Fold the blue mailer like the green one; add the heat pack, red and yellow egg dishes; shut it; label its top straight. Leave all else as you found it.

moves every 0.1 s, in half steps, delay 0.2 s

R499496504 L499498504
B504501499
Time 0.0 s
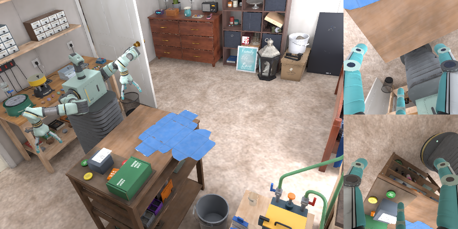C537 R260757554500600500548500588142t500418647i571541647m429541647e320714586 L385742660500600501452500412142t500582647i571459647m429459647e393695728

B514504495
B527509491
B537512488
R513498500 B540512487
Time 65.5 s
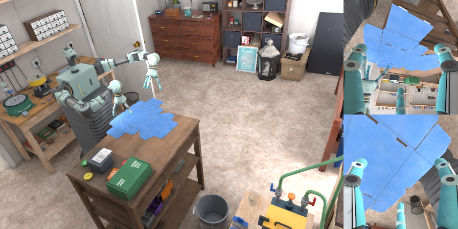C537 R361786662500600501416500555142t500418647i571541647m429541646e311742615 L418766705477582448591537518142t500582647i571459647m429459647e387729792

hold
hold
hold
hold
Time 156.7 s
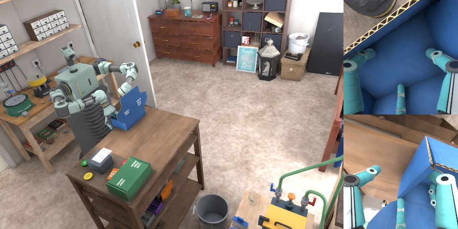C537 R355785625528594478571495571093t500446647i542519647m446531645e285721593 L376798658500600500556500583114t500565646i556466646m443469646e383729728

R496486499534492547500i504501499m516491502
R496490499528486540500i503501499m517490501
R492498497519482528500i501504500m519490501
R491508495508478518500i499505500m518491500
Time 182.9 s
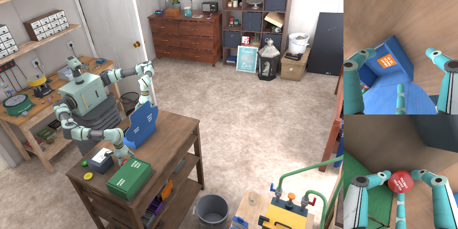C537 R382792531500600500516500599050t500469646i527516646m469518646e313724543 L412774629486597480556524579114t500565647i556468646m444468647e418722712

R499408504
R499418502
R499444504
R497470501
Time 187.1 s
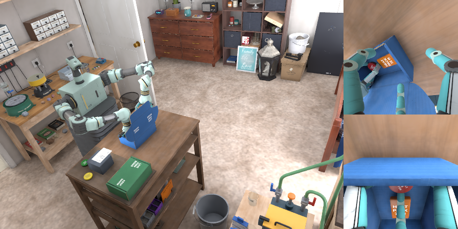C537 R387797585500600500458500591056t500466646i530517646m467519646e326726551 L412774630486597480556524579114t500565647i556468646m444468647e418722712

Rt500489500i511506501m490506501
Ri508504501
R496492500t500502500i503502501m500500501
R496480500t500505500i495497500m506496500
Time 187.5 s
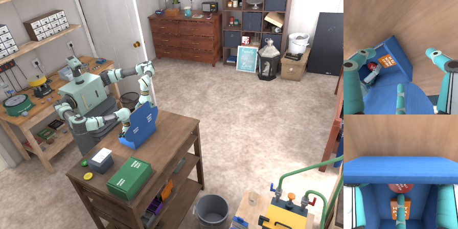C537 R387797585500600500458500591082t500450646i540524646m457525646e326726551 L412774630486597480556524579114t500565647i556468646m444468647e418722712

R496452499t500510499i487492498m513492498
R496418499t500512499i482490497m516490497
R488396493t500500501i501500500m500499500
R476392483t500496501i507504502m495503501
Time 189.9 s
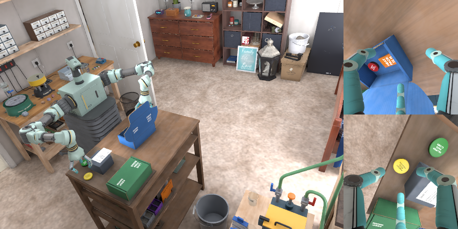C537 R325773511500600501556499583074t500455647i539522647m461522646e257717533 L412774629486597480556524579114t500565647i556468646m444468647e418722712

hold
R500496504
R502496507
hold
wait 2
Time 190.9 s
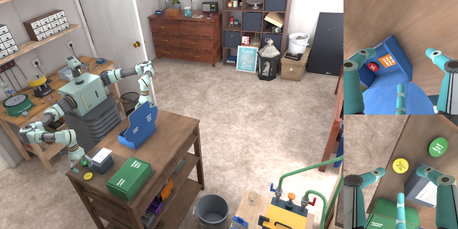C537 R325775512500600500555500583074t500455647i539522647m461522646e257719532 L412774629486597480556524579114t500565647i556468646m444468647e418722711

R497582503
R499568504
R499546504
R499530504
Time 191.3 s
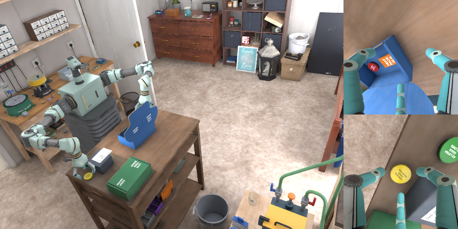C537 R325791511500600501555500583074t500455647i539522647m461522646e257726531 L412774629486597480556524579114t500565647i556468646m444468647e418722711

R499514504
hold
hold
hold
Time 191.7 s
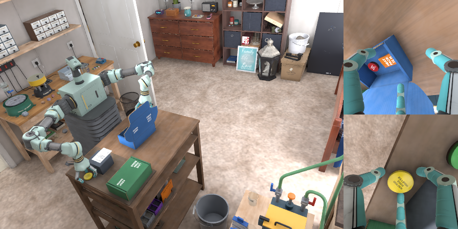C537 R325796512500600501555499583074t500455647i539522646m461522646e257727531 L412774629486597480556524579114t500565647i556468646m444468647e418722712

Rt500505500i496498500m504498500
hold
Rt500505500m504498500
Rt500505500i496498500m504498500
Rt500505500i496498500m504498500
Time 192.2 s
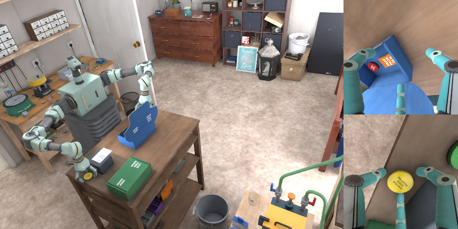C537 R325796512500600501555499583069t500459647i538521646m463521646e257728531 L412774629486597480556524579114t500565647i556468646m444468647e418722711

Rt500505500i496498500m504498500
Rt500500499i496498500m504498500
Ri496498500m504498500
Ri496498500m504498500
Ri500501500m504498500
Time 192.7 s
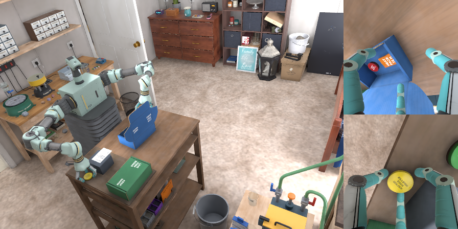C537 R325796512500600501555499583062t500462646i535520646m467519646e257727531 L412774629486597480556524579114t500565647i556468646m444468647e418722711

Ri501501500m504498500
Rt500499500i501501500m504498500
R497500501m504498500
Rm504498500
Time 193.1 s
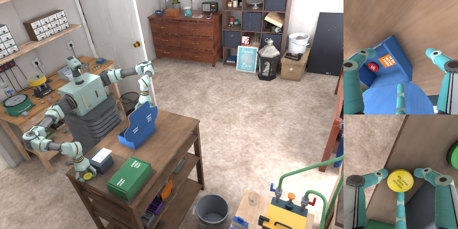C537 R325796512500600501555499583060t500462646i535520646m469518646e257728531 L412774629486597480556524579114t500565647i556468646m444468647e418722711

Rm504498500
Rm504498500
Rm504498500
Rm504498500
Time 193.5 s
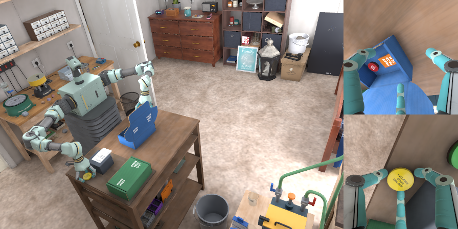C537 R325796512501600501555499583058t500461646i535520646m473516646e257728531 L412774629486597480556524579114t500565647i556468646m444468647e418722711

Rm504498500
Rm504498500
Rm504498500
Rm504498500
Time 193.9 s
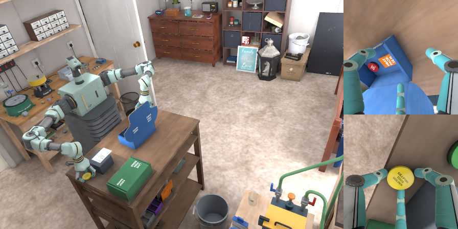C537 R325796511501600501555499583055t500461646i535520646m476514646e257728531 L412774629486597480556524579114t500565647i556468646m444468647e418722711

Rm504498500
Rm504498500
Rt500499500m504497500
hold
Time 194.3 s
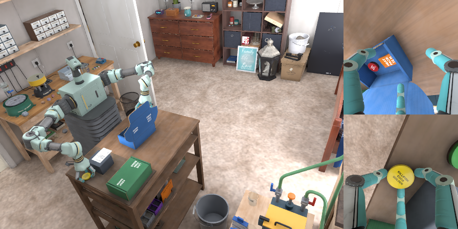C537 R325796511501600500555499583054t500460646i535520646m479513646e257728531 L412774629486597480556524579114t500565647i556468646m444468647e418722711

Rm504497500
R497500503499500502500m504497500
Rm504497500
Rt500502500i497499500m502498499
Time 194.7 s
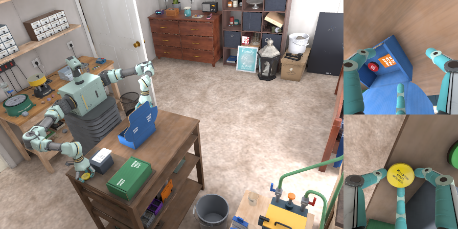C537 R325796511501600500555499583052t500459646i535520646m482511647e257727531 L412774629486597480556524579114t500565647i556468646m444468647e418722711

Rt500507499i492495498m506496496
Rt500511498i487492497m511494494
R497496501t500511498i486492497m511493494
R499488502
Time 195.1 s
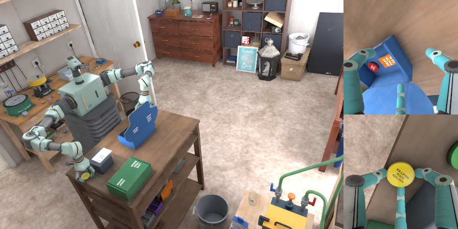C537 R325796512500600500555500583048t500461646i534519646m484509646e257727531 L412774629486597480556524579114t500565647i556468646m444468647e418722711

R499470502i488492497
R499446502m510494495
R499424502i489491497
R499408502e507458505
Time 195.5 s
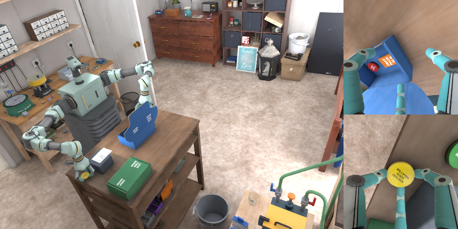C537 R325793511500600500555500583047t500461646i532519646m485509645e257727531 L412774629486597480556524579114t500565647i556468646m444468647e418722711

R499408502e509456505
R499418504
R499442504
hold
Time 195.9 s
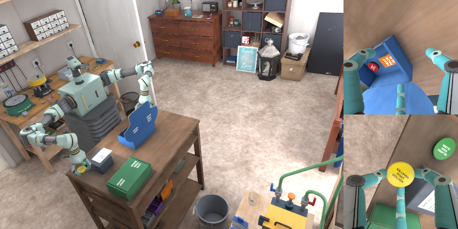C537 R325777511500600500555500583047t500461646i533519646m485509645e257720532 L412774629486597480556524579114t500565647i556468646m444468647e418722712

Rm509495496
hold
hold
R519496528500486500500
R541496556500472500500i489490497
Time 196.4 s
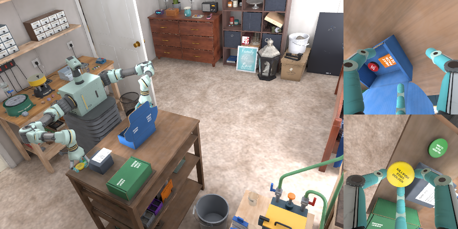C537 R325773511500600500555500583047t500461646i533519646m485509645e257717533 L412774629486597480556524579114t500565647i556468646m444468647e418722711

R566496586500456500500
R579496604500448500500
R586496613500442500500
R586496615500442500500t500511497i488491496m507494496
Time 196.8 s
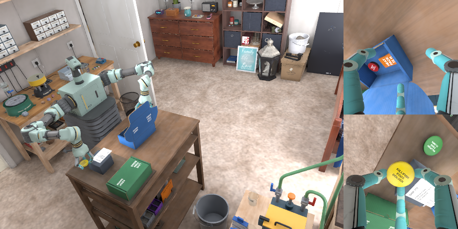C537 R333772522500600500538500593047t500461646i533518646m485509645e265715532 L412774629486597480556524579114t500565647i556468646m444468647e418722712

R586496615501444498500e598482512
R586498615501448498500e602482518
R588498613501458498500
R590500610500470500500
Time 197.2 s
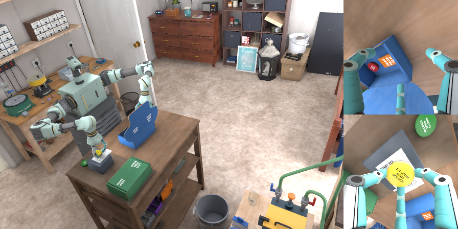C537 R350772543500600500501500600047t500461646i533518646m485508645e282712534 L412774629486597480556524579114t500565647i556468646m444468647e418722711

R590502608500484500500
R593502607
R593504607
R591504606
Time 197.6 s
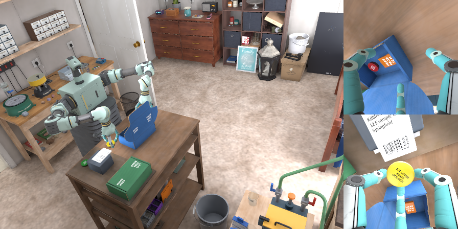C537 R367773564499600500483500599047t500461646i533518646m485508645e304710541 L412774629486597480556524579114t500565647i556468646m444468647e418722711

R584512597
R571526584501500498500
R548552554
R525574526i489490496m506495497
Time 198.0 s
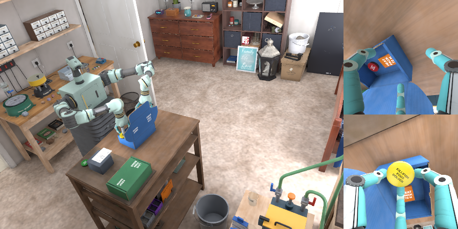C537 R384775583499600500483500599047t500461646i533518646m485508645e323712553 L412774630486597480556524579114t500565647i556468646m444468647e418722712

R508578507
R502568501
R500548500
R497530501
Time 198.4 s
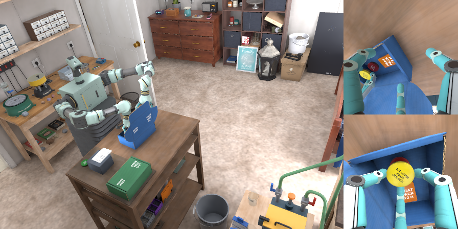C537 R390788589499600500483500599047t500461646i533518646m485508645e329721555 L412774630486597480556524579114t500565647i556468646m444468647e418722712

R497512501
hold
hold
Rt500506499i495495499m503497499 Lt500491500i492505501m507504500
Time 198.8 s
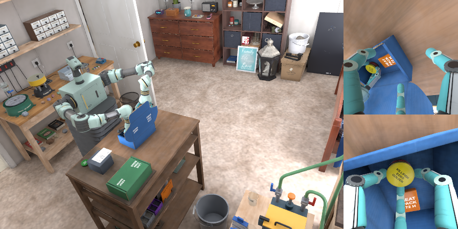C537 R390794589500600500483500599047t500461646i533518646m485508646e329724555 L412774630486597480556524579114t500565647i556468646m444468647e418722712

Rt500501500i500500501m501500500 Lt500488500i489506501m510506500
Rt500498500i501501500m499501500 Lt500489500i489506500m510506500
Rt500497500i502501500m498501500 Lt500494500i490505500m510506500
Rt500496500i503501500m496502500 Lt500496500i496502500m504502500
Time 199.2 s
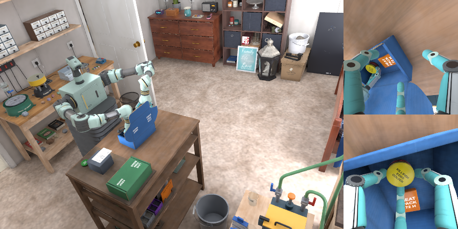C537 R390794589500600500483500599049t500460646i534519647m484509646e329724555 L412774630486597480556524579097t500556647i549472647m451472647e418722712

Rt500492500i507504500m489506500 Lt500496500i496503500m504502500
Rt500491500i508505500m479512500 Lt500494500m503501500
Rt500495500i505503500m480512500 Lt500498500i490506499m511506499
Rt500501500i501501500m485509500 Lt500498500i499500500m502501500
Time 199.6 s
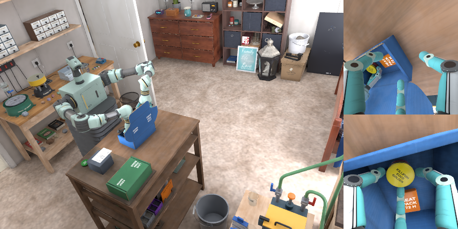C537 R390794589500600500483500599066t500452646i540522647m475514646e329724555 L412774630486597480556524579081t500550647i541476647m458476647e418722712

Lt500499500
R497490501 Li504498500m496498500
R497476501
R496448500
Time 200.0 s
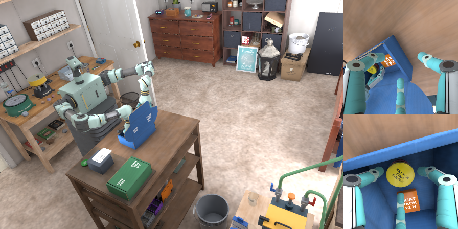C537 R390794589500600500483500599078t500453646i541523647m460523646e329724555 L412774630486597480556524579077t500548647i540477647m461477647e418722712

R494416498
R483392489506506496500 L484496498502500494500
R465382472514518490500 L458496493506500485500
R443384453526530486500 L419496483511500470500
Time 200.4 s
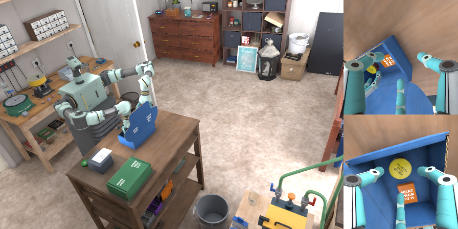C537 R389781588501600501484499599078t500453646i541523647m460523646e326716554 L412774630487597480556524579078t500547647i541477647m459476647e418722711

R424390434539540482500 L382496474517500455500
R419398425546548481500 L359496465519500447500
R423408425549552484500 L360500459519498449500
R445422435550556491500 L379504447514498461500
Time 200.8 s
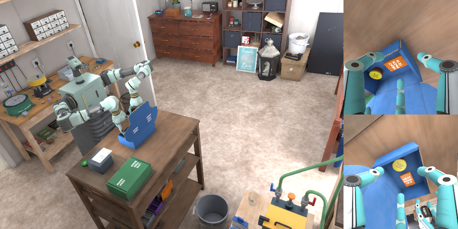C537 R378760578514597521507478597078t500453646i541523647m460523646e304713541 L394774626512599490560501580078t500547647i541477647m459477647e415713696

R477440447551560500500 L409510430508498477500
R507458458552564509500 L433516416
R525470467554564516500 L446520414501500498500
R531474469554562520500 L459530432498502499500
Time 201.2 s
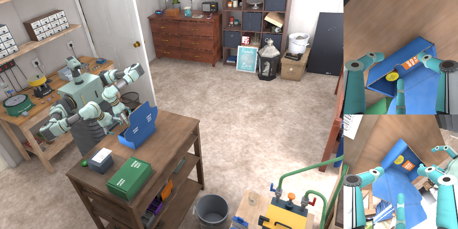C537 R371747567529586543541448575078t500453646i541523647m460523646e288718534 L375775613531595497557484580078t500547647i541477647m459477647e402707667

R530474466556560523500 L476542461498504499500
R528474465557558523500 L492548493497514501500
R529474468561556527500 L500540511499530502500
R530474471563552532500 L505524517499536502500
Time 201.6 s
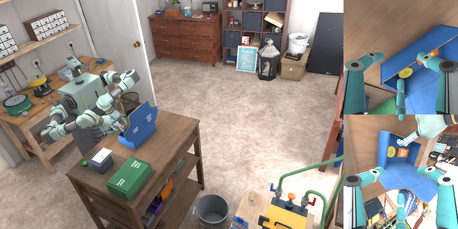C537 R378742560538571559571437530078t500453646i541523647m460523646e289723534 L369783603531595496560484579078t500547647i541477647m459477647e397712657

R530474471564548534500 L503510514500532500500
R534478470560544533500 L503500510498520499500
R540486472555536531500
R547498483540526523500
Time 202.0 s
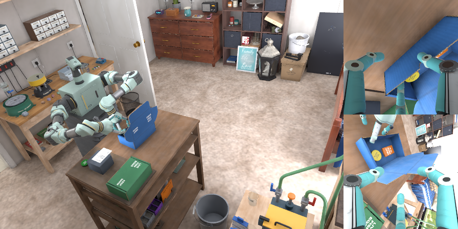C537 R384737554546553571586452480078t500453646i541523647m460523646e293727534 L370787605529595490574484565078t500547647i541477647m459477647e400714661

R553512496523514513500 L499498502
R543516505
R523510506 Lt500499499
hold
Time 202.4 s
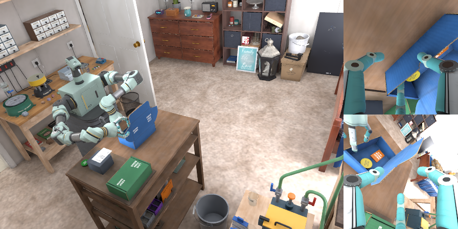C537 R393739552549545575587468462078t500453646i541523647m460523646e302729537 L370787605529595489575485564078t500547647i541477647m459477647e400714661

hold
hold
hold
hold
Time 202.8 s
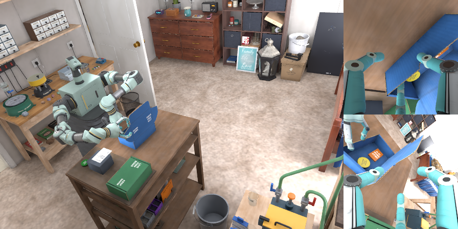C537 R394739551549545575587467462078t500453646i541523647m460523646e303729537 L370787605529595489575484564077t500546646i541477647m459477647e400714661

R500496506 Lt500501501
L500496504
hold
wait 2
R506502517
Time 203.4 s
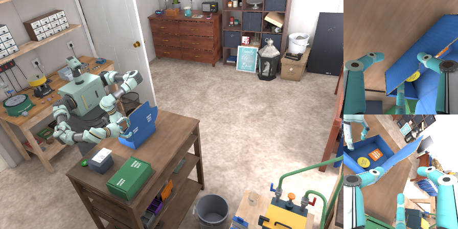C537 R394739552549545575587467462078t500453646i541523647m460523646e303729537 L370787605529595489575485564078t500547647i541477647m459477647e401714661

R514508531499500497500
R521516546497502497500
R525520554496502494500
R526520556496500492500
R527516555494496487500 L499498502
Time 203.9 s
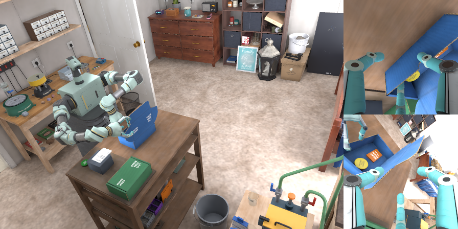C537 R397742557551545574586465462078t500453646i541523647m460523646e303732537 L370787605529595489575485564078t500547647i541477647m459477647e401714661

R520506539483486466500
R513494524471474445500
R503488514461470437500
R499486515458470440500 Lt500500499
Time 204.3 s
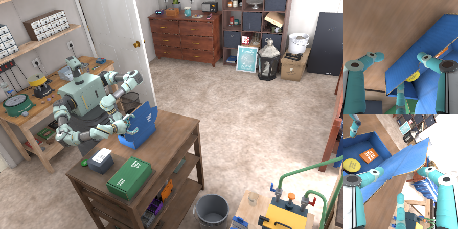C537 R402744565552543573583455467078t500453646i541523647m460523646e304735538 L370787605529595489575485565078t500547647i541477647m459477647e400714661

R496490518454474447500
R495492519449478454500
R494498521446480461500t500502500
R494502521446482467500i503497500
